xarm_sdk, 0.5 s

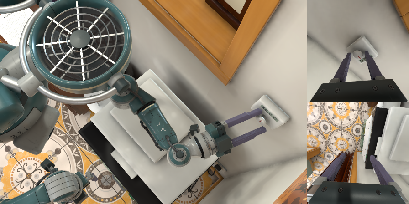R 349 2 1048, 0 0 -100, 0 100 0, 80. L 548 473 1202, 32 95 0, -76 26 59, 44. Camera 511 146 2029, -22 18 -96, 67 74 -1
right.set_servo_cartesian([348.8, 2.0, 1047.6, 180.0, 0.0, 180.0])
right.set_gripper_position(850)
left.set_servo_cartesian([548.2, 472.8, 1202.4, 89.9, 53.7, 160.9])
left.set_gripper_position(463)

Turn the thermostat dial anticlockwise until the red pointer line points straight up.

left.set_servo_cartesian([534.0, 429.1, 1202.4, 89.7, 53.7, 160.8])
left.set_gripper_position(845)
